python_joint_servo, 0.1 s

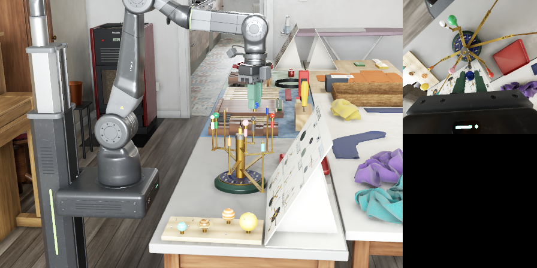R joints 4 21 75 0 84 27, 515 -96 1041, -1 -1 -100, 50 86 -1, 21. Torso joints 354. Camera 566 -1750 1435, -12 95 -28, 99 12 -2
arm.servo_j([0.063, 0.368, 1.315, -0.006, 1.464, 0.464])
arm.gripper.move(0.021)
torso.move(0.354)

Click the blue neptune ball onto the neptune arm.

arm.servo_j([-0.046, 0.365, 1.295, 0.001, 1.485, 0.572])
arm.gripper.move(0.000)
